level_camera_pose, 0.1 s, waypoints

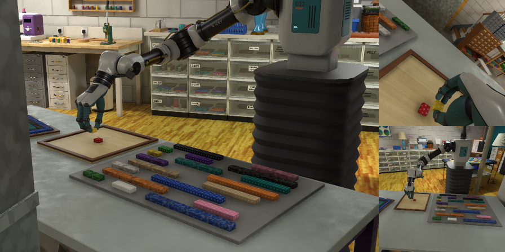R -308 420 1477, -2 100 -2, -63 -3 -78, 18, tips 15 31 124, 24 64 125, 6 63 126, -10 42 57, -22 42 52. Base. Camera 1316, 0 27 96, 100 0 0
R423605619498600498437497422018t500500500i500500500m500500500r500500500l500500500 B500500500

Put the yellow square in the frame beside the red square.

R422609623498600498437497422003t500508498i499497499m500496499
